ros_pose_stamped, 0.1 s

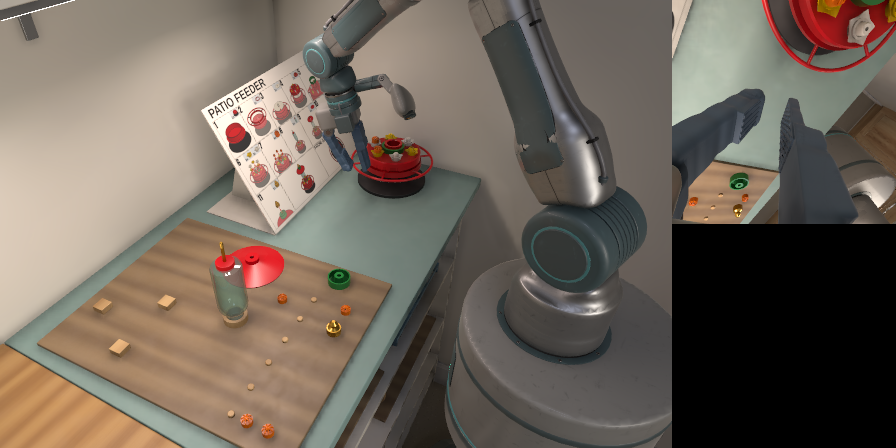R 481 -217 125, -26 -9 -96, -91 -30 28, 21. Base. Camera 64 645 694, 39 -69 -61, -88 -48 -1
pose: {position: {x: 0.4814, y: -0.2172, z: 0.1248}, orientation: {x: 0.801, y: -0.582, z: -0.080, w: 0.117}}
gripper: {position: 0.0215}
base: {forward: 0.0000, left: 0.0000, turn_left: 0.000}

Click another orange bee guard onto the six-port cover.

pose: {position: {x: 0.4677, y: -0.1542, z: 0.1166}, orientation: {x: 0.817, y: -0.560, z: -0.080, w: 0.116}}
base: {forward: 0.0001, left: 0.0000, turn_left: 0.000}
